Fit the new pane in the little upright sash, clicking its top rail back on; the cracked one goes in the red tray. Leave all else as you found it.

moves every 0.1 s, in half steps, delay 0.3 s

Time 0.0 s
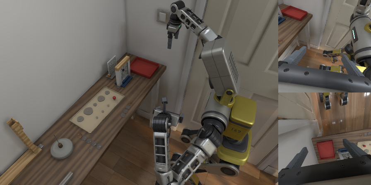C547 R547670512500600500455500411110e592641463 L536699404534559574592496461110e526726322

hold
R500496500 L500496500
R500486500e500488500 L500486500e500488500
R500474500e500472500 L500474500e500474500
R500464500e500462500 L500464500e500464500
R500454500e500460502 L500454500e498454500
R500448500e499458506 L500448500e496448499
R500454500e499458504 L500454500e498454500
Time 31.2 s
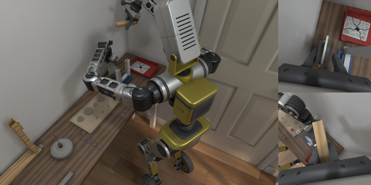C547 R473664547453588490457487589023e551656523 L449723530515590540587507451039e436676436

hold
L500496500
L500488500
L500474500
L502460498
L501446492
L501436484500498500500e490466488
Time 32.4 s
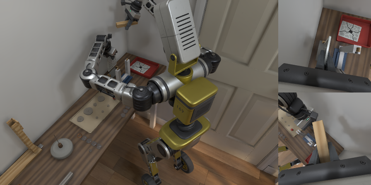C547 R473664547453588490457487589023e551656523 L449708526514590540588507453005e433668433

L544428491500498498500
L556434495499502496500
L559442489497506495500
L554456481495506495500
L545468473495506495500
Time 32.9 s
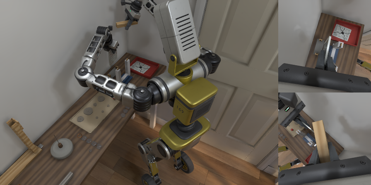C547 R473664547453588490457487589023e550656523 L455689518513590542590507457005e431660428

L529480472497506495500
L516490478498504498500
L506498489
L501500496
hold
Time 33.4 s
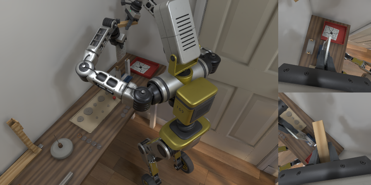C547 R473664547453588490457487589023e550656523 L468678513519591538588501452005e433654429

hold
L500508500
L500518500500502498500
L500530500
L500536500
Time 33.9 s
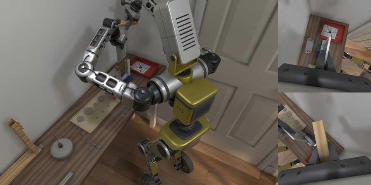C547 R473664547453588490457487589023e550656523 L468678511520591537587501452005e432654429

L500536500
L500534500
L500536500
L500540500
L500550500
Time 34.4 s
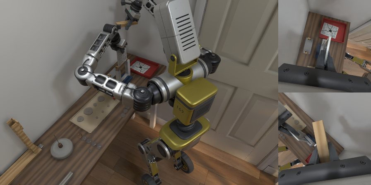C547 R473664547453588490457487589023e550656523 L469687512521590537587500451005e431659428

L500562500
L500566500
L500568500
L500566500
L502558500
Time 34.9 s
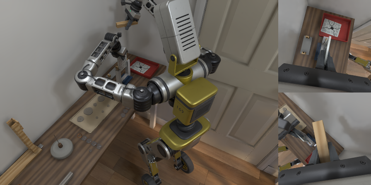C547 R473664547453588490457487589023e550656523 L468701512521590537587500451005e430665426

L502544498
L500530498
L500520500
L500512500
hold
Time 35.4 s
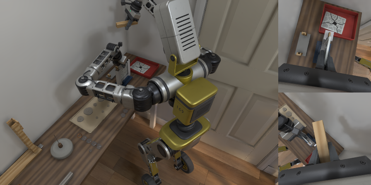C547 R473664547453588490457487589023e550656523 L469716511521590537587500451005e430673425

hold
L500500500
hold
hold
hold
L500500500500500500527
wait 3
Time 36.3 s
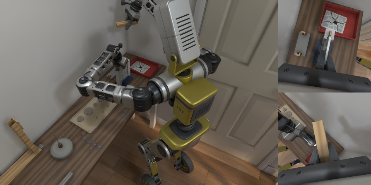C547 R473664547453588490457487589023e550656523 L469718512521590537587500451005e430674425

hold
R500510500498500498500 L498492498
R500524500497498495500 L497482493
R501546494495496493500 L492466485
R500564488493494491500 L486450473500498498500
R498572473491488490500 L477442456500496498500
R495572455493478493500 L468444438500494500500
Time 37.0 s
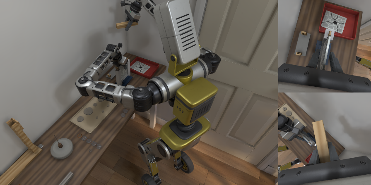C547 R473666547454588489457489589023e550657523 L468716511521590537587500451032e430673424

R492564438497470495500 L462450423500492500500
R490556427497466495500 L458458412500492498500
R488552423498462498500 L454462409502490498500
R488552423498462498500 L454464409502490498500
R490552425498464498500 L459466414500492500500
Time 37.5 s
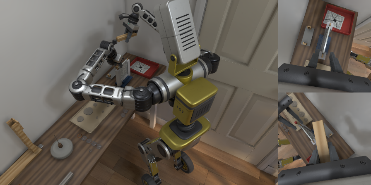C547 R472684537463590478442497582023e549670523 L461702497520590539589500455032e425668410

R490552427498466498500 L462470423500492500500
R488554437498472500500 L471478444500494498500
R488554449500478500500e494528487 L482486465500496498500
R491552468500488500500 L493494483
R493546481
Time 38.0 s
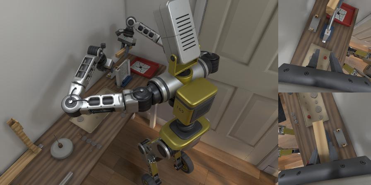C547 R469699516476591466418499557023e545680518 L450692473517589542593500463032e425666383

R495540491
R499532496500500500500
R500526500
R502524500
R502522500
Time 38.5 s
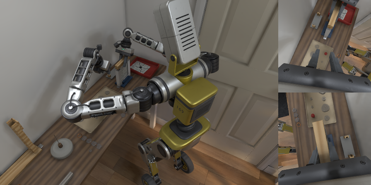C547 R466712508479591463413500549023e544688515 L448690468517589542593499464032e426665378

R502528500
R502532500
R502534500
hold
hold
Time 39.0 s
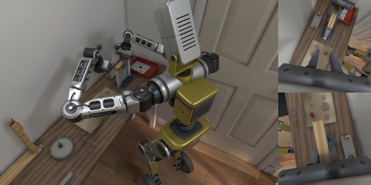C547 R466715508479591463413499548023e544689515 L448690468517589543593499464032e426665378

hold
hold
L495500505
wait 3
R502528500
R502522500
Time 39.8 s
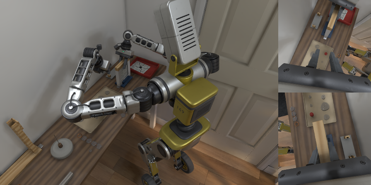C547 R466715508478591464412499548023e545689515 L447690468517589543593499465032e426665378

R502514500
R502506500
R502500500
R502496500
R502494500
L500500500
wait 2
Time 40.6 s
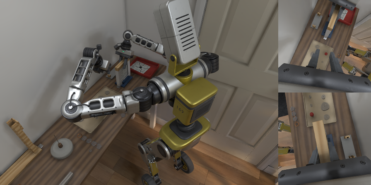C547 R466715508479591463412499548023e545690515 L447690469517589542593499464032e426665378

R500500500500500500500
hold
hold
hold
R500500500500500500537
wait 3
R502500500
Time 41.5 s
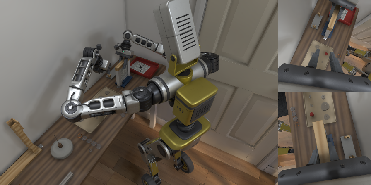C547 R466715508479591463412499548032e545690515 L447690469517589542593499464032e426665378

R504492503
R505484505
R507472509500500498500
R508462513
R510448516
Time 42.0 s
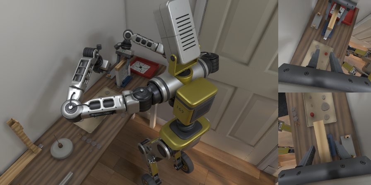C547 R467714508479591463412499548060e545689515 L447690469517589542593499464032e426665378

R512438516e505454517
R510436514e509444520
R509442510e510448516
R505458505e507462509
R503472505e503474505
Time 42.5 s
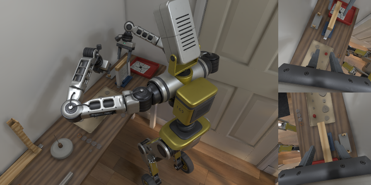C547 R469701512480591464413500548060e545681518 L447690469517589542593499464032e426665378

R502486502e504486503
hold
hold
hold
hold
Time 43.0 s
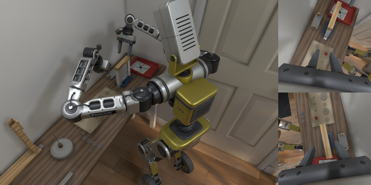C547 R470692513480591463413500548060e546672520 L447690469517589542593499464032e426666379

hold
hold
hold
hold
hold
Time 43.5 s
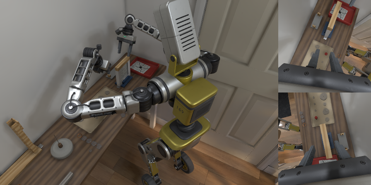C547 R470692513480591463413500548060e546672520 L447690469517589542593499464032e426666379

hold
hold
hold
hold
hold
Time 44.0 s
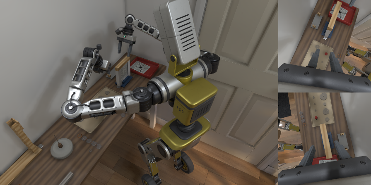C547 R470692513480591463413500548060e546672520 L447690469517589542593499464032e426666379

done
